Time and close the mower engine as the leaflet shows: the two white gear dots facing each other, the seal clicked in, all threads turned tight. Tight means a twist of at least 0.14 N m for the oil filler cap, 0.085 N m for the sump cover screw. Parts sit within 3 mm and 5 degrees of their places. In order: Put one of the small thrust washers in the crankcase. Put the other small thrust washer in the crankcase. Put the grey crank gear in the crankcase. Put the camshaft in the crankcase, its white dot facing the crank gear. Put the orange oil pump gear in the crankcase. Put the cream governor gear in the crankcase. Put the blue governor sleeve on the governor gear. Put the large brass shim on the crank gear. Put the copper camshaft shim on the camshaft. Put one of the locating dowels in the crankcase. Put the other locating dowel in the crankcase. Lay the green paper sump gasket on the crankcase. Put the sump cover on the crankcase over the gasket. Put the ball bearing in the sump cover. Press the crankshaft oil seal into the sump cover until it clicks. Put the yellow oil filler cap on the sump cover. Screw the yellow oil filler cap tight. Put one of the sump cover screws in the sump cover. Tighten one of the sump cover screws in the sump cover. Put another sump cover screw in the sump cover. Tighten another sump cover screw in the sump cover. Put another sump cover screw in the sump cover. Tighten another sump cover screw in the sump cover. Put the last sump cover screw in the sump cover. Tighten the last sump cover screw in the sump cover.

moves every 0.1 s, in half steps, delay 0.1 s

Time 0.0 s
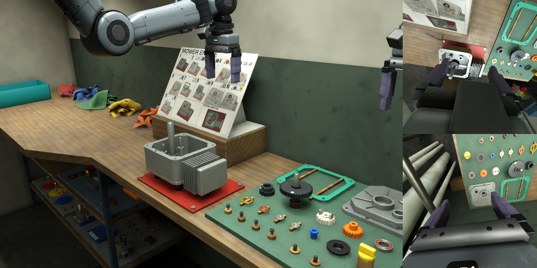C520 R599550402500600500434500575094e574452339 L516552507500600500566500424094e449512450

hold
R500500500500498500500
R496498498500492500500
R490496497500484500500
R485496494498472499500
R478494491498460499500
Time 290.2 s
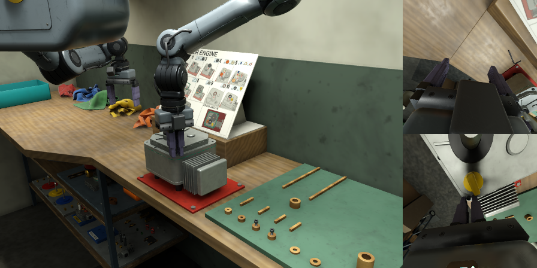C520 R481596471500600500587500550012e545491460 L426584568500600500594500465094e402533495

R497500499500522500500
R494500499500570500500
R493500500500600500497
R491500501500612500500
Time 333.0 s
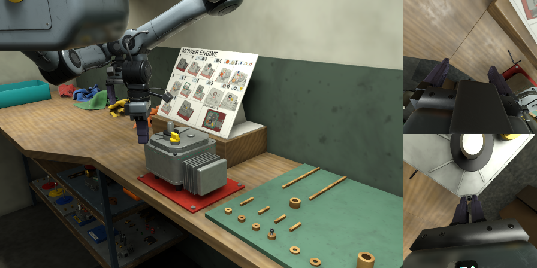C520 R454596500500600501521501402013e513489478 L426584568500600500594500465094e401534495

R503500493500424500500
R501498497500466500500
R498500501500522500500
R497500507500572500500
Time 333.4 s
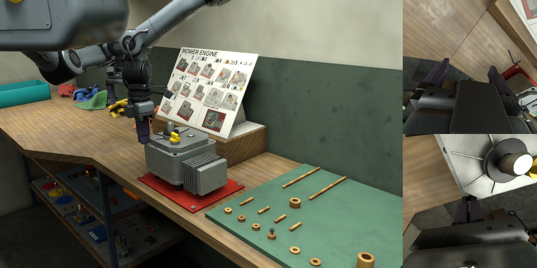C520 R454596499500600500546500411009e513486479 L426584568500600500594500465094e401534495

R498500508498600501497
R499500510500612500497e512534489
R502500511500616500497e506532491
R504500509500610500504e509530489
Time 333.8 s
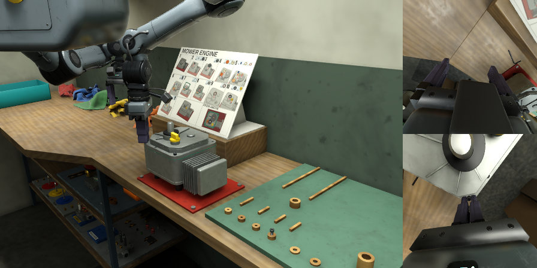C520 R454596501500600500467500406009e515494476 L426584568500600500594500465094e402534495

R503500508500578500500
R502500503500540500500
R501500502500516500500
hold
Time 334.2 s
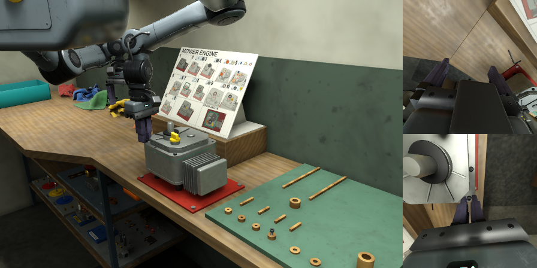C520 R454596502500600500433500426013e516497475 L426584568500600500594500465094e401534495

hold
hold
R500500500
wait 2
R498500497500460500500
R497500495501420502500
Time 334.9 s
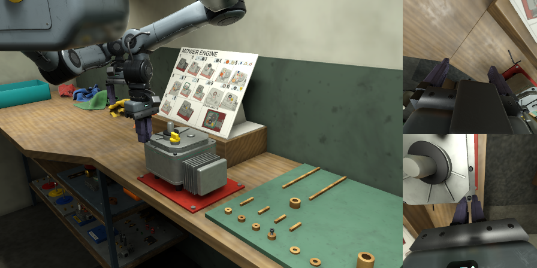C520 R454596502500600500436500423013e515497476 L426584568500600500594500465094e401534495

R497498492501400502500e493466512
R499498491500390500500e486460514
R499500491500384500500e485462513
R501500490500388500494
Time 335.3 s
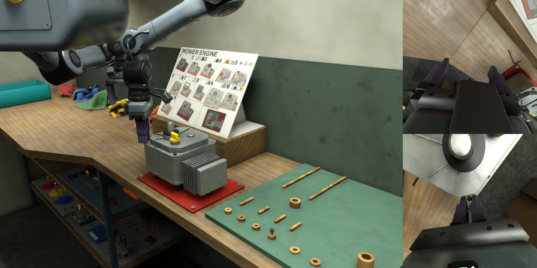C520 R454596500500600500509500400013e513489478 L426584568500600500594500465094e401534495

R503500493500422500500
R501500497500466500500
R498500501500524500500
R496498505500570500500
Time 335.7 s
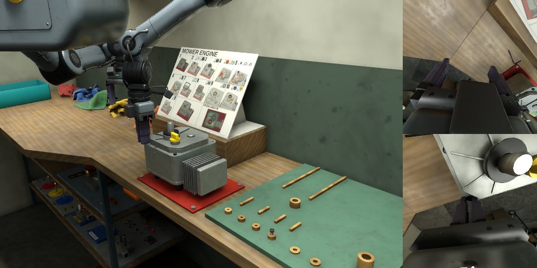C520 R454596499500600500551500414009e513487479 L426584568500600500594500465094e401534495

R498498508500598500500e509532492
R499498510500612500497
R502498511500618500497e512530489
R504498509501610502504e511528491
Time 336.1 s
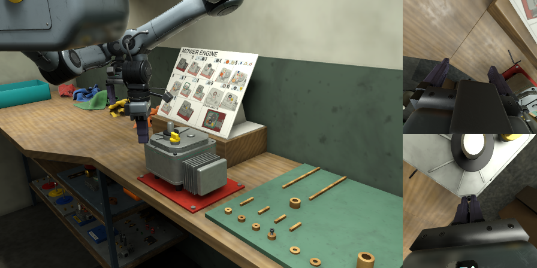C520 R454596501500600500478500403009e515494476 L426584568500600500594500465094e401534495

R503498508500578500500
R502498503500534500500
R500498500500478500500
R497500495500430500500
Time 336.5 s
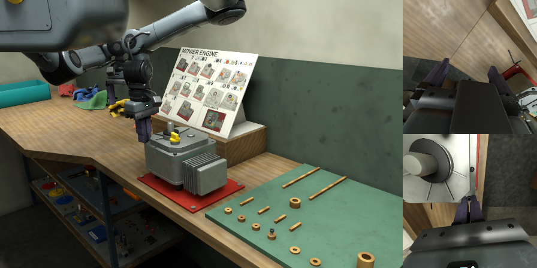C520 R454596502500600501438500421013e516496476 L426584568500600500594500465094e402534495

R496500491500400500500
R498500489500388500500e489462512
R501500490500384500500e489454512
R502500492500388500494
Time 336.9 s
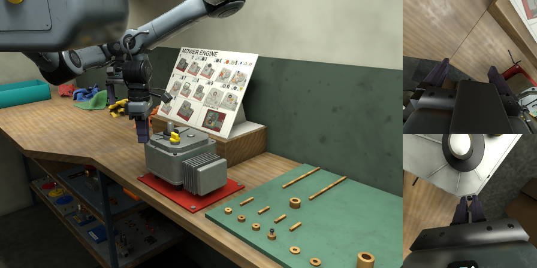C520 R454596500500600500509500400013e513489478 L426584568500600500594500465094e402534495

R503500493500422500500
R501500497500466500500
R499500503500524500500
R497500507500572500500
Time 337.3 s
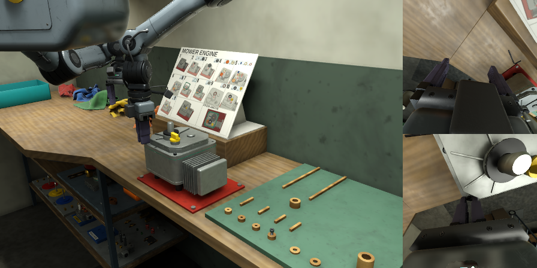C520 R454596499500600500551500414012e513487479 L426584568500600500594500465094e401534495

R498500508500598500500e509532492
R499500510500612500500
R502500511500616500497
R504500509500610500504e509530489
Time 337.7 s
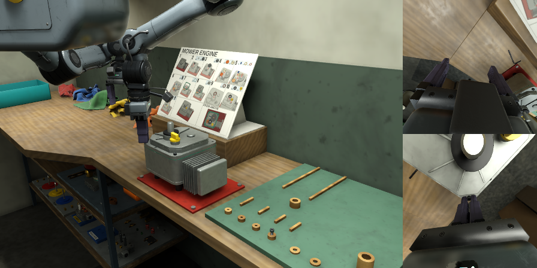C520 R454596501500600500477500403009e515495476 L426584568500600500594500465094e401534495

R503500508500578500500e507518493
R502500503500534500500e505508497
R500500500501478502500
R497500495500428500500
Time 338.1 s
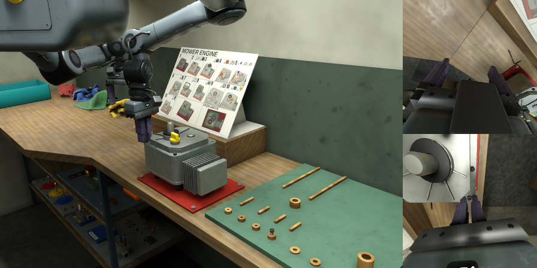C520 R454596502500600500438500422013e516497475 L426584568500600500594500465094e402534495

R496500491500400500500e491466511
R496500491500388500500e489462512
R501500490500384500500e491460511
R501500490500390500494
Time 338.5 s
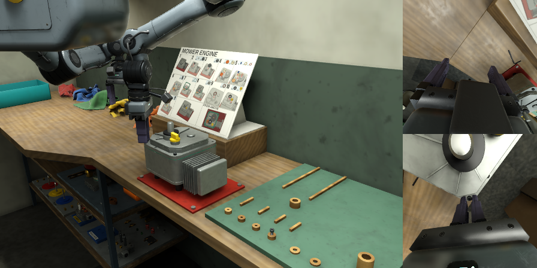C520 R454596500500600500510500400013e514489478 L426584568500600500594500465094e402534495

R503500493500422500500
R501500497500464500500
R499500503500522500500
R497500507500572500500
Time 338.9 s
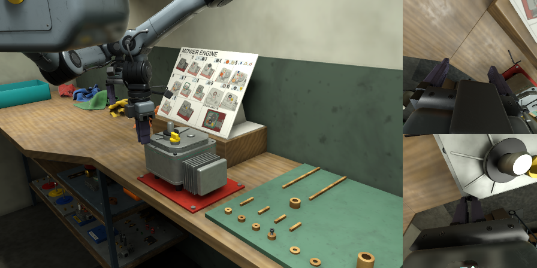C520 R454596499500600500551500414010e513487479 L426584568500600500594500465094e402534495

R498500508500600500500e509530492
R499500510500612500500
R502500511500616500497
R504500509500610500504
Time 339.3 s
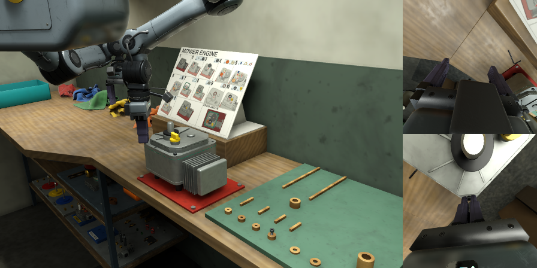C520 R454596501500600500477500403009e515494476 L426584568500600500594500465094e401534495

R504500507500578500500e507518493
R502500503500540500500
R501500502500516500500
hold
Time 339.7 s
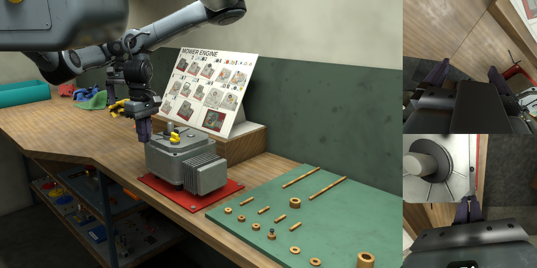C520 R454596502500600500434500425013e516497475 L426584568500600500594500465094e402534495

R500500500
hold
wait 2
R498500497500460500500
R496500493500420500500
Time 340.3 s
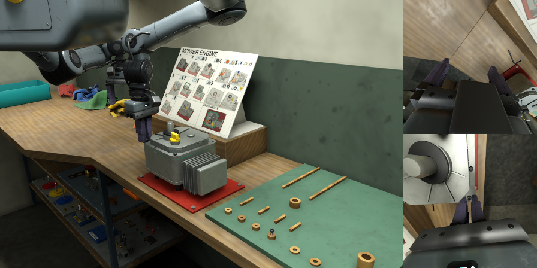C520 R454596502500600500436500423013e516497476 L426584568500600500594500465094e402534495

R496500491501400502500
R499500491501390502500e489464512
R501498490500384500500e487456513
R502498492500388500494e486460512
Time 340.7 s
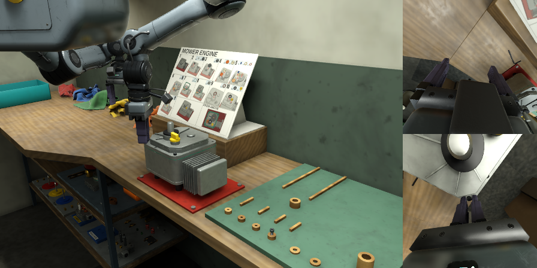C520 R454596500499600500509500400013e514489478 L426584568500600500594500465094e401534495

R503500493500422500500
R501500497500466500500
R498500501500524500500
R498500504500572500500
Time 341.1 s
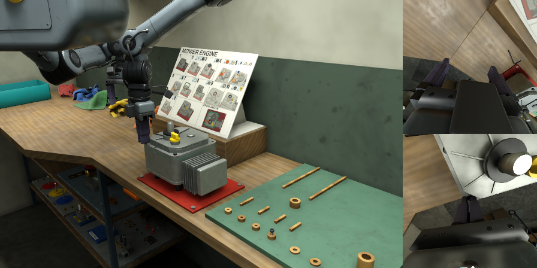C520 R454596499499600500551500414009e513487478 L426584568500600500594500465094e401534495

R498500508500600500497
R499500510500612500500e512532489
R502500511500616500500e508532490
R504500509500610500504e509532489
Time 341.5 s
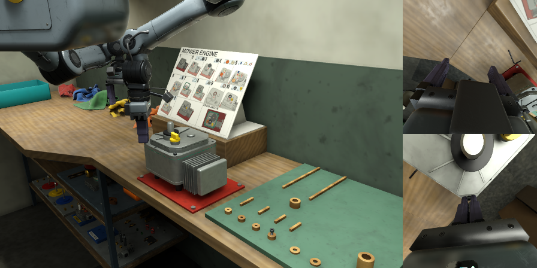C520 R454596501500600500478500403008e515494476 L426584568500600500594500465094e401534495

R504500507500578500500e509520492
R502500503500534500500
R499500498500478500500
R496500493500430500500
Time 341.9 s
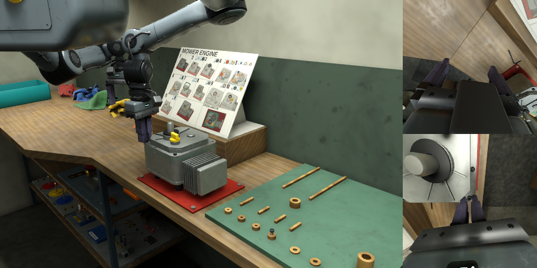C520 R454596502500600501438500421012e516496476 L426584568500600500594500465094e402534495

R496500491500400500500
R499500491500388500500e491464511
R501500490500384500500e489458512
R502500492500388500494e488462511
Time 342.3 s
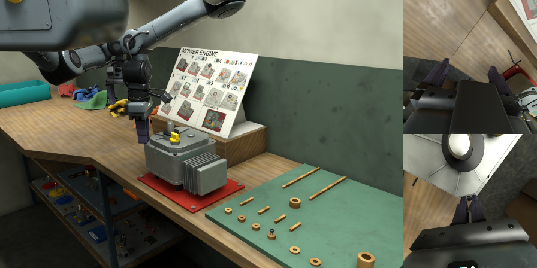C520 R454596500500600500509500400012e514489478 L426584568500600500594500465094e401534495

R503500493500422500500
R501498497498466501500
R498500501500524500500
R499500506500572500500
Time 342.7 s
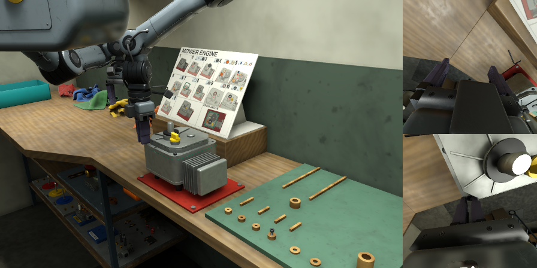C520 R454596499499600500551500414009e513487478 L426584568500600500594500465094e401534495

R498500508500600500500
R499500510500612500497e511530491
R502500511500616500497e508532490
R504500509500610500504e509532489
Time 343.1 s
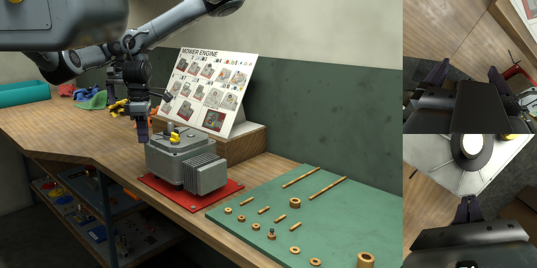C520 R454596501500600500477500403009e515494476 L426584568500600500594500465094e402534495

R504500507500578500500e511520491
R502500503500534500500
R499500498500476500500
R497500495500430500500
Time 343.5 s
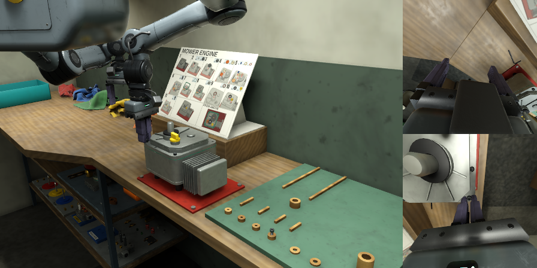C520 R454596502500600501438500421013e516496475 L426584568500600500594500465094e402534495

R496500491500400500500
R498500489500388500500e489464512
R501500490500384500500e489458512
R502500492500390500494e488462511
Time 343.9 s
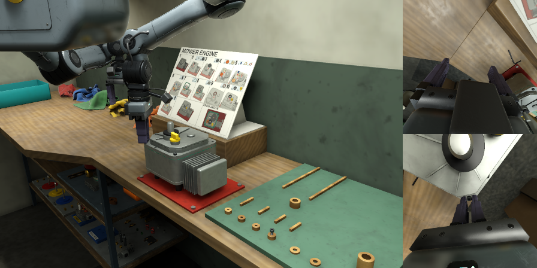C520 R454596500500600500509500400013e514489478 L426584568500600500594500465094e401534495

R503500493500422500500
R502498496500466500500
R501500502500524500500
R497500507498570501500
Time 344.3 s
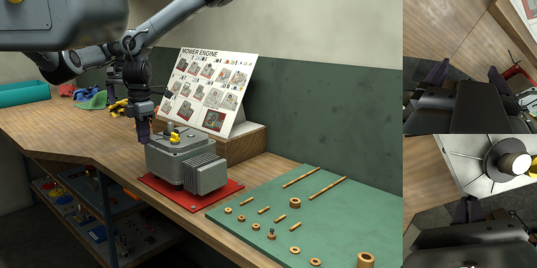C520 R454596499499600500551500414009e513487478 L426584568500600500594500465094e402534495

R498500508498600501500
R499500510500614500500e512532489
R502500511500616500497e508530490
R504500509500610500504e509532489
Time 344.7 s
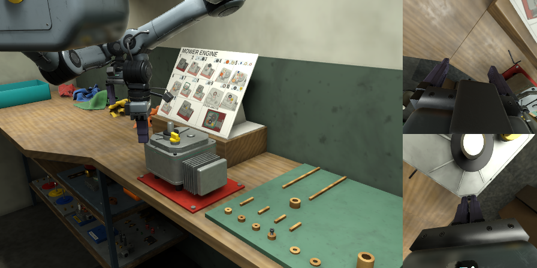C520 R454596501499600500477500403009e515494476 L426584568500600500594500465094e401534495

R504500507500578500500e506526491
R502500503500542500500e504512495
R501500502500516500500
hold
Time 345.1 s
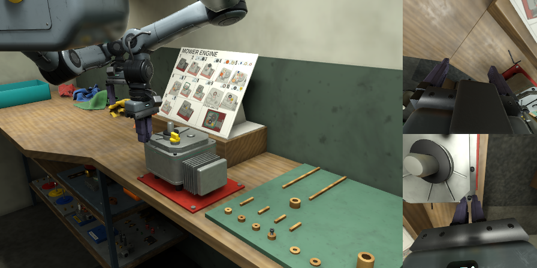C520 R455596502500600501433500425013e516497475 L426584568500600500594500465094e401533495

hold
hold
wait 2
R498500497500460500500
R496500493500420500500
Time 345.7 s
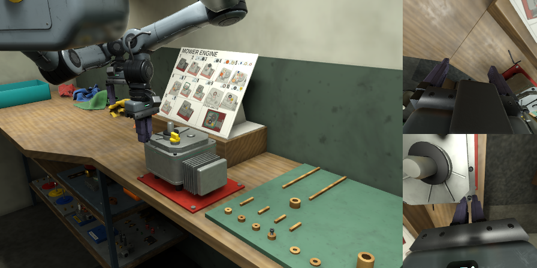C520 R454596502500600500436500423013e516497475 L426584568500600500594500465094e401533495

R497500492500400500500e489470512
R499500491500388500500e487464513
R501500490500384500500e491460511
R501500490500390500494e488462511
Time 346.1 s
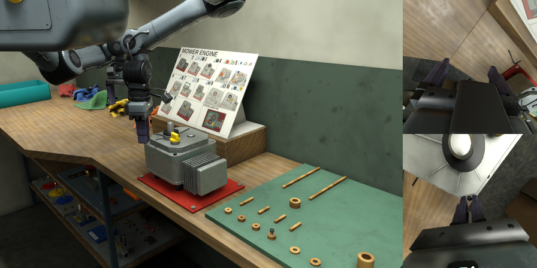C520 R454596500500600500510500400013e514489478 L426584568500600500594500465094e401534495

R503500493500422500500
R502500496500466500500
R499500503500524500500
R499500506497570499500
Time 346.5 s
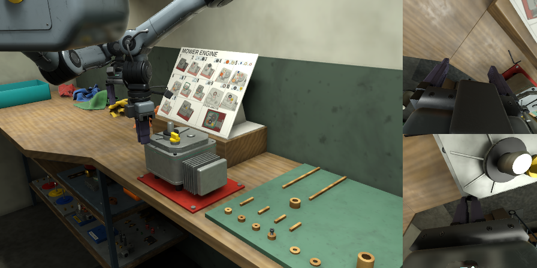C520 R454596499499600500551500414009e513487478 L426584568500600500594500465094e402534495

R498500508498598501500
R499500510500612500496e511532491
R502500511500618500500e508532490
R504500509500612500510e509532489
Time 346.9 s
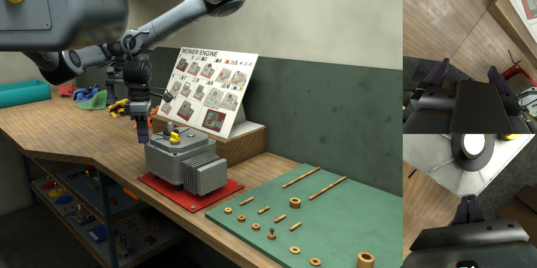C520 R454596501499600500478500403009e515494476 L426584568500600500594500465094e402534495

R504500507500578500504
R502498503500534500500
R499498498500476500500
R498500494500428500500
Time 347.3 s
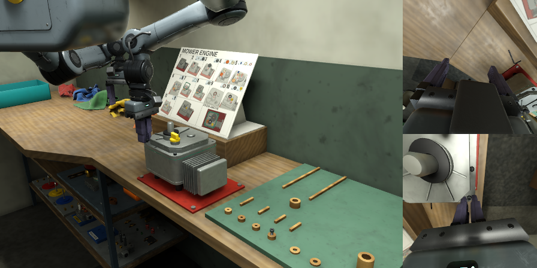C520 R454596502499600500438500422019e516497475 L426584568500600500594500465094e402534495

R497500492500400500500
R498500489500388500500e487462513
R501500490500384500500e483460514
R502500492500390500494e488460511
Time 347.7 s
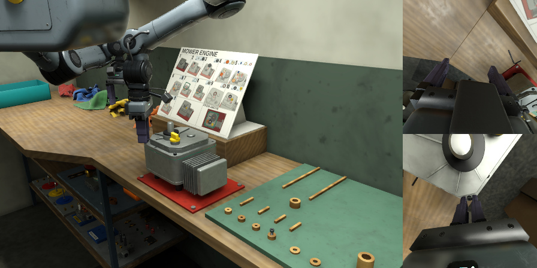C520 R454596500500600500510500400013e514489478 L426584568500600500594500465094e401534495

R503500493500422500500
R502500496500466500500
R498500501500522500500
R498500504500570500497
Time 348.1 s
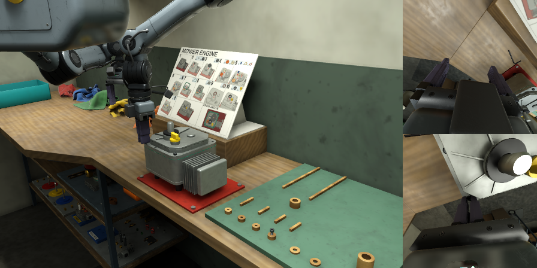C520 R454596499500600499551500414009e513487479 L426584568500600500594500465094e402534495

R498500508500600500497
R499500510500612500497
R501500509500618500497e508532490
R504500509500610500504
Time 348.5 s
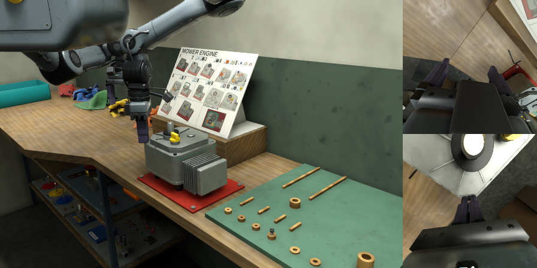C520 R454596501500600500477500403009e515495476 L426584568500600500594500465094e402534495

R503500505498576501500
R502500503500534500500
R499500498500478500500
R497500495500430500500
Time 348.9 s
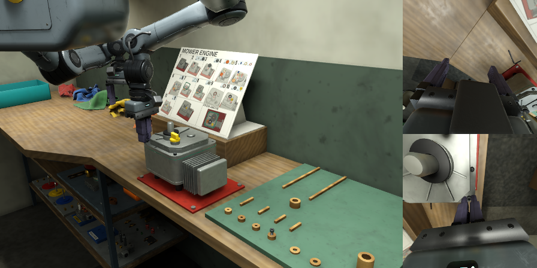C520 R454596501500600500438500421012e516497475 L426584568500600500594500465094e401534495

R497500492500400500500e491468511
R499500491500388500500e487462513
R501500490500384500500e489460512
R501500490500388500494e488464511
